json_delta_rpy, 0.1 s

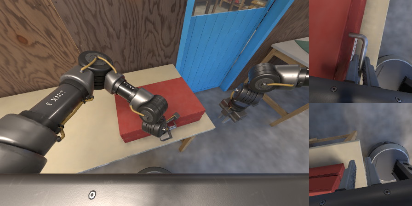R 420 -370 127, 0 0 -100, -93 -36 0, 20. L 372 -73 96, 30 -35 -89, -93 -30 -19, 10. Base. Head 0 54. Camera 123 0 682, 59 0 -81, 0 -100 0

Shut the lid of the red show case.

{"left": {"position": {"x": -0.1, "y": 0.2, "z": -4.4}, "rotation": {"roll": 0.0, "pitch": 0.2, "yaw": 0.0}, "grip": 0.07}}
